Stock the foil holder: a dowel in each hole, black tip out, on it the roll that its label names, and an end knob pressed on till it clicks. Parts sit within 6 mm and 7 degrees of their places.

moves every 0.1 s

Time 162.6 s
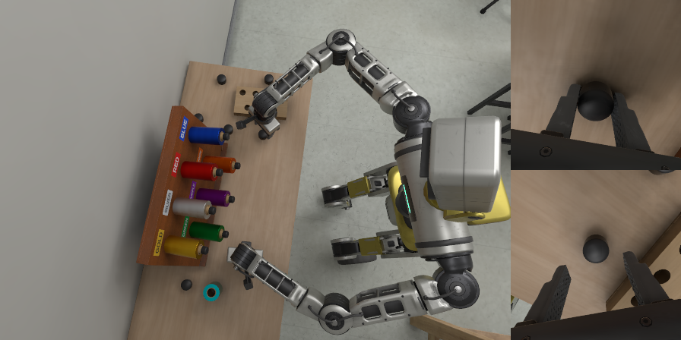C577 R503793357500600500437500578059e560731400 L488805246500600500400500509035e550744210

L502481496500501504500
L504479493500501508500
L505481493500502513500
L506484495501503516500
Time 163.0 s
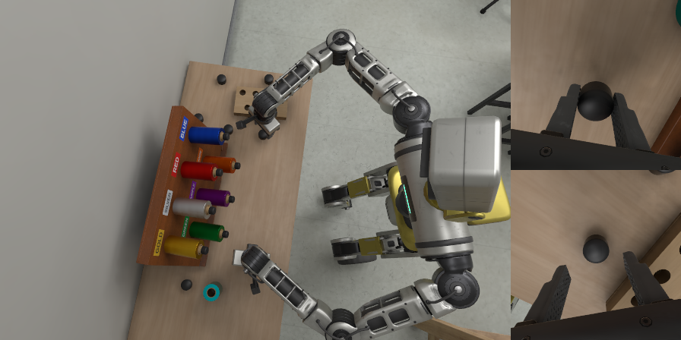C577 R503793357500600500437500578059e560731400 L490797244484599500402484512035e553743200

L504484500501504518500
L502483504501504518500
L500483506501503519500
L500483505500503519500e511498483
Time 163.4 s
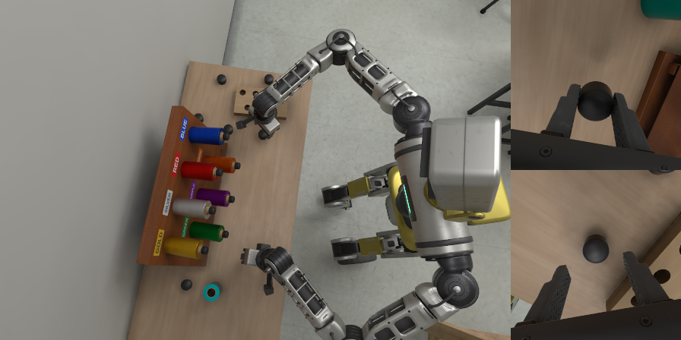C577 R503793357500600500437500578059e560731400 L490790245461592502409461516035e560744189

L500483506500504519500
L500482507501504519500
L500481508501503518500
L499479509500503519500
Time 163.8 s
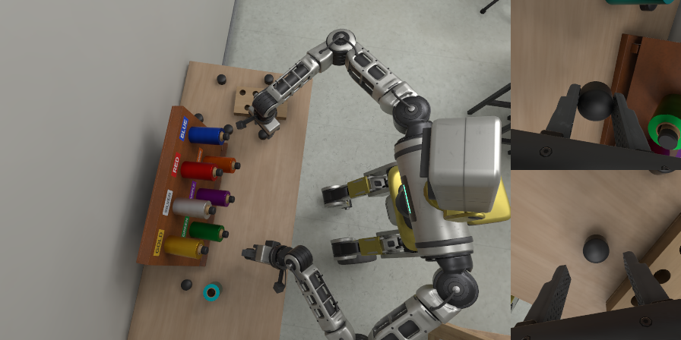C577 R503793357500600500437500578059e560731400 L490781248434575506428434520035e564745184

L499477512500503519500
L499477514500503519500
L498476515501504519500
L499476515501504519500e502504500
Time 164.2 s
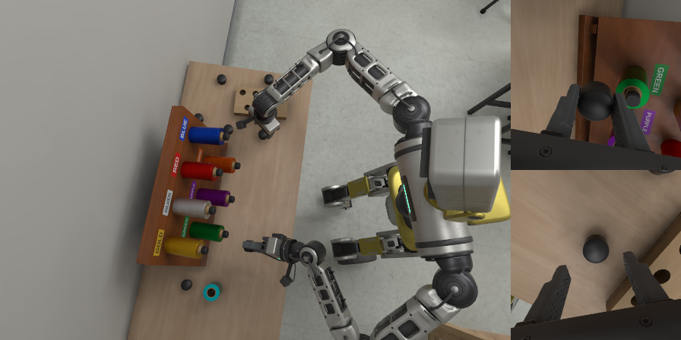C577 R503793357500600500437500578059e560731400 L490771254416553510451416523035e566747183

L499476513500503518500
L499478512500503517500
L500484509500502513500
L500490506500501508500
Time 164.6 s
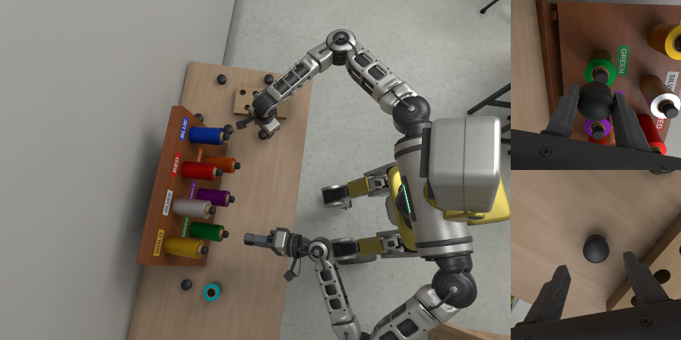C577 R503793357500600500437500578059e560731400 L490763258407534513470408525035e567750184

L500495503e502506502
L500498501
hold
hold
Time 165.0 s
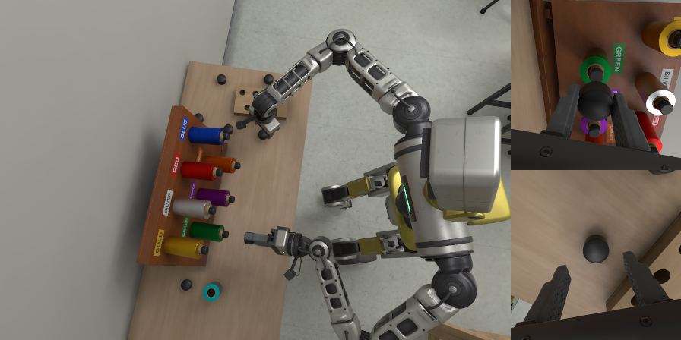C577 R503793357500600500437500578059e560731400 L490762259406532514472407525035e567751185

L492503501
L483505503
L474508504500500501500
L470509505
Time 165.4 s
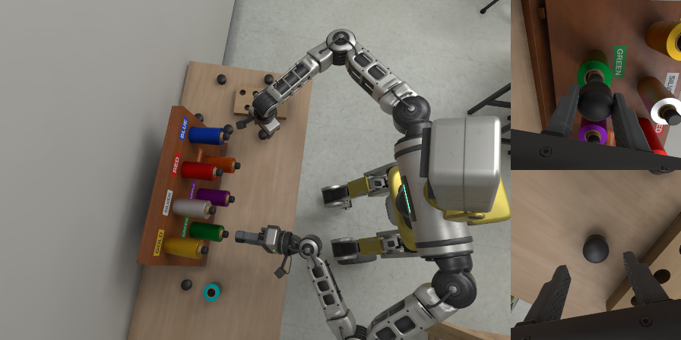C577 R503793357500600500437500578059e560731400 L481764261406531514473407525035e565752188

L474509505e495508514
L481506503e497507512
L487504502
L491503501
